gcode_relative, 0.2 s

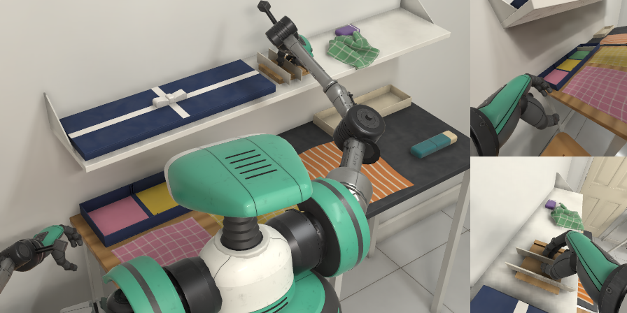R 648 -549 1135, 47 1 -88, 1 -100 0, 16, tips 15 31 125, 24 62 126, 6 62 125, -10 40 66, -22 39 60. L 499 179 905, 0 -47 -88, -82 50 -27, 50, tips 15 -14 124, 24 -79 125, 6 -79 125, -10 -40 66, -22 -39 59. Base. Camera -730 530 2119, 67 -44 -60, -55 -83 0

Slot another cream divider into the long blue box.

T1 G91 G1 X0.0 Y0.0 Z0.0 A0.0 B0.0 C0.0 S12.3
T1 M100 (thumb) 0.5 3.7 0.7
T1 M100 (index) 0.0 -2.9 0.0
T1 M100 (middle) 0.0 -2.7 -0.1
T2 G91 G1 X0.0 Y0.0 Z0.0 A0.0 B0.0 C0.0 S49.9
